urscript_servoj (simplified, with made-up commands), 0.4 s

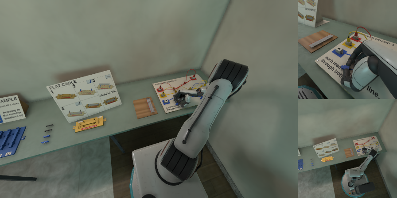R joints 53 47 96 -108 -80 107, 470 -257 810, -19 51 -84, 93 36 0, 1, tips 26 49 154, 26 81 156, 9 62 95, -14 58 85, -30 57 76. Torso joints 518. Base. Camera 13 134 1580, 59 -18 -78, -29 -96 0
servoj([0.9242, 0.8240, 1.6703, -1.8839, -1.3879, 1.8732])
rq_move(253)
set_thumb([0.026, 0.049, 0.154])
set_index([0.026, 0.081, 0.156])
set_middle([0.009, 0.062, 0.095])
set_ring([-0.014, 0.058, 0.085])
set_little([-0.030, 0.057, 0.076])
set_torso([0.518])
set_base([0.000, 0.000, 0.0000])

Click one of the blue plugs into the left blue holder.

servoj([0.9232, 0.8015, 1.6742, -1.8863, -1.3860, 1.8753])
rq_move(255)
set_thumb([0.028, 0.074, 0.141])
set_index([0.031, 0.057, 0.142])
set_middle([0.009, 0.063, 0.090])
set_ring([-0.014, 0.059, 0.081])
set_little([-0.030, 0.058, 0.073])
